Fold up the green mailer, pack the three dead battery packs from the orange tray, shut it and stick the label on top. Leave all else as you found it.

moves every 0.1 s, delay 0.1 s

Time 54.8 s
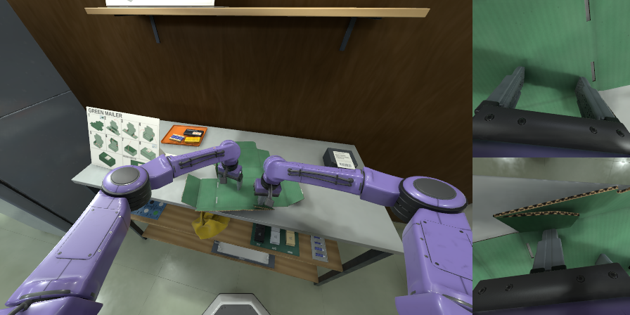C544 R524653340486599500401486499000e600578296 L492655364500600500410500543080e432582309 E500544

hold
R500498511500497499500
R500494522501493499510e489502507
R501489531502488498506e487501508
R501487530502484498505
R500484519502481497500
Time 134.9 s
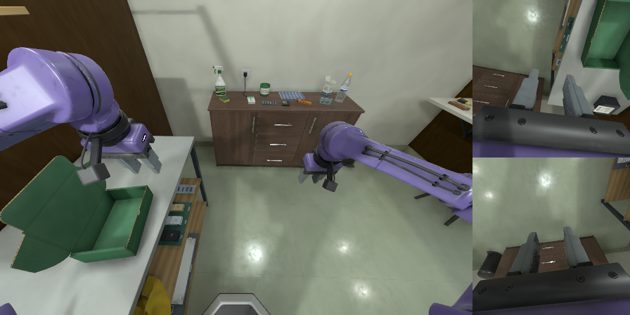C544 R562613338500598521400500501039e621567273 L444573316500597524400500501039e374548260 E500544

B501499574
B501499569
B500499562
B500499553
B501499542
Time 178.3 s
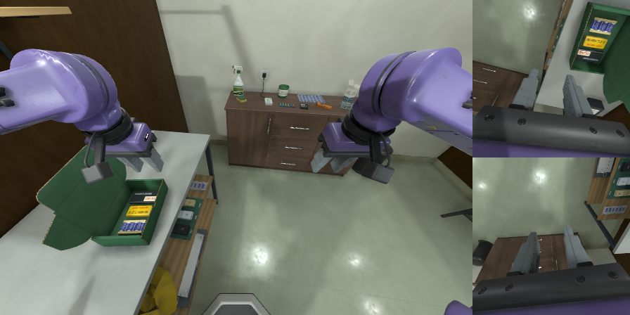C544 R553573317500597524400500501039e621550264 L445573318501597525400500502040e380534253 E500544

B500500425
B500500431
B500500438
B500500447
R499500500 B500500459
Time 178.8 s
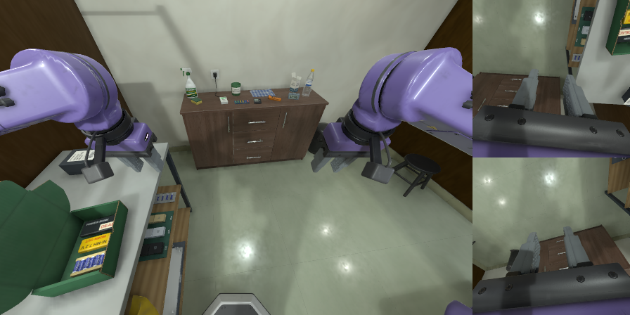C544 R553573317500597524400500501039e619550267 L445573318500597525400500501040e379534250 E500544

L498500500 B500500472
B500500484
R498500501 L498500499500499500500 B502500495
B508500500
R498500501 L499500500 B516500501
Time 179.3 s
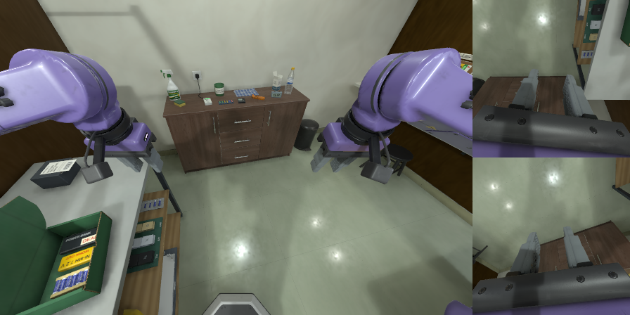C544 R553573317500597524400500501039e621550265 L445573318500597525400500501040e380534253 E500544

B526500501
B535500501
B543500500
B549500500
B555500500
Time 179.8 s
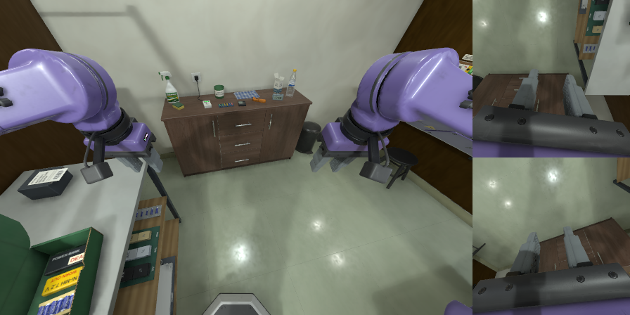C544 R552573317500597524400500501039e620550265 L445573318500597525400500501040e380534253 E500544

B561500500
B566500500
B569500500
B571500500
B572500499
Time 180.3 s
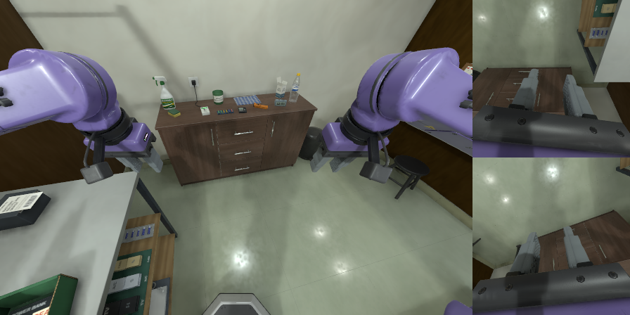C544 R552573317500597524400500501039e620550261 L445573317500597525400500501040e380534249 E500544

B572500499
B570500499
B567500500
B564500500
B559500500
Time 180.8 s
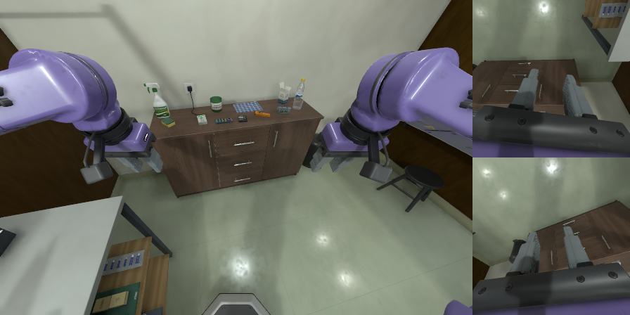C544 R552573317500597524400500501039e620550261 L445573317500597524400500501040e380534249 E500544

B553500500
B546500500
B539500500
B531500500
B522500500
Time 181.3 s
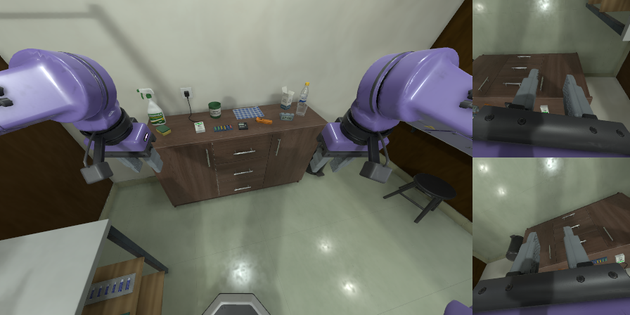C544 R552573317500597524400500501039e620550264 L445573317500597524400500501040e380534252 E500544

B513500500
hold
B501500503
B499500509
B500500516
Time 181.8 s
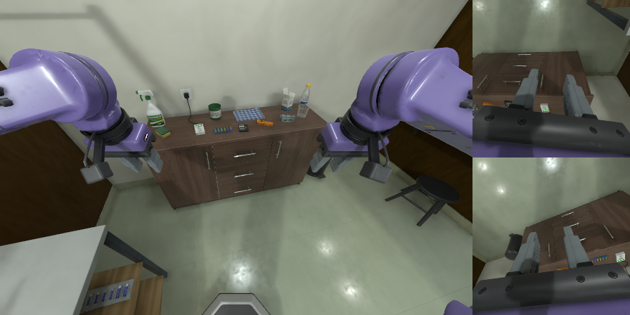C544 R552573317500597524400500501039e620550265 L445573318500597525400500501040e380534253 E500544

B500500521
B500500527
L499500500 B500500533
B500500538
B500500543
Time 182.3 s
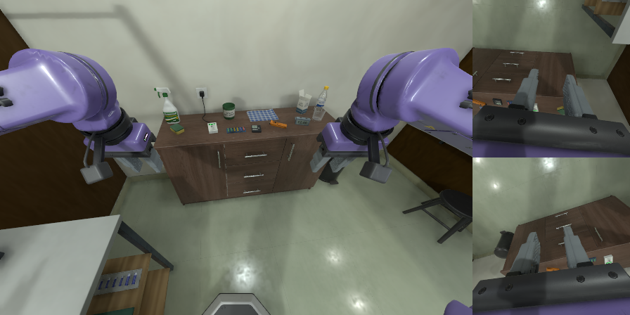C544 R552573317500597524400500501039e621550263 L445573317500597525400500501040e380534254 E500544

B500500548
R499500501 L499500500 B500500553
B500500558
B500500562
B500500566
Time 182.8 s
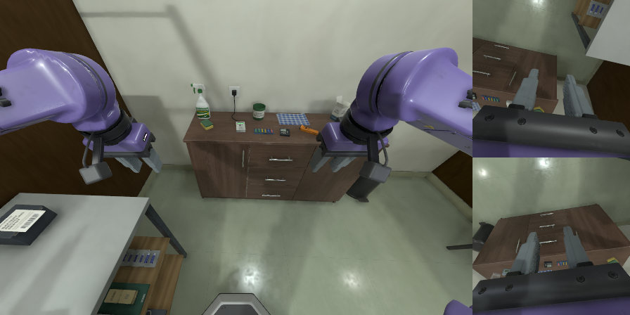C544 R552573317500597524400500501039e620550265 L445573317500597525400500501040e380534252 E500544

B500500569
B500500573
B500500577
B500500580
L499500499 B500500582
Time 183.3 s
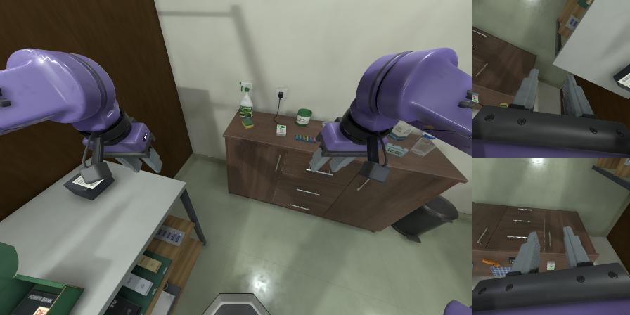C544 R552573317500597524400500501039e621550261 L445573317500597525400500501040e381534256 E500544

B500500583
B500500585
B500500587
R499500500 B500500588
B500500588
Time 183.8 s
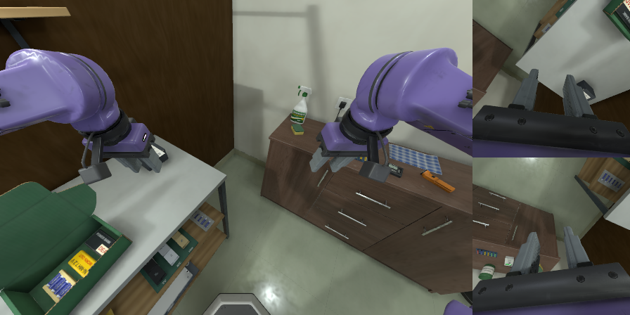C544 R552573317500597524400500501039e622550261 L444573317500597525400500501040e381534256 E500544

B500500588
B500500588
B500500588
B500500587
B500500585
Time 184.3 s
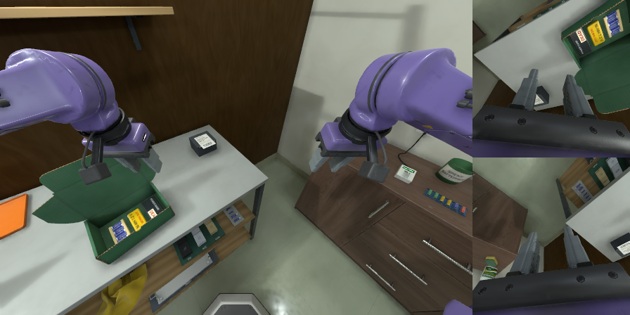C544 R552573317500597524400500501039e622550261 L444573317500597525400500501040e381534256 E500544

B500500583
B500500581
B500500578
B500500575
B500500572
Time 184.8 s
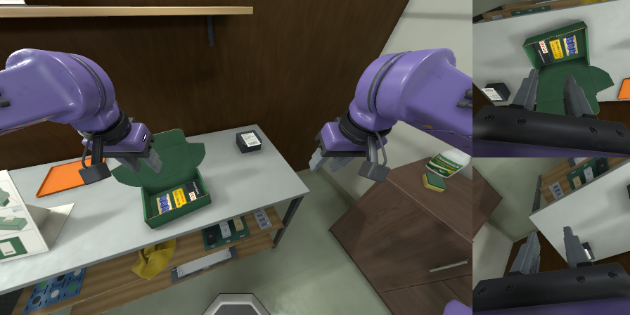C544 R552573317500597524400500501039e621550262 L444573317500597525400500501040e381534255 E500544

B500500568
R501499499 B500500564
L501500500 B500500560
B500500556
B500500551
